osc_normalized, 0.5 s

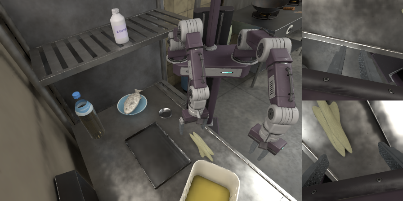R 463 -79 111, -4 -5 -100, 43 -90 3, 106. L 568 194 117, 0 0 -100, -71 -70 0, 28. Camera 1000 -101 834, -69 -22 -69, -20 97 -11

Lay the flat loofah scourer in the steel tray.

[0.189, 0.317, 0.014, -0.005, -0.003, 0.098, -0.92, 0.000, 0.000, 0.000, 0.000, 0.000, 0.000, 0.48]
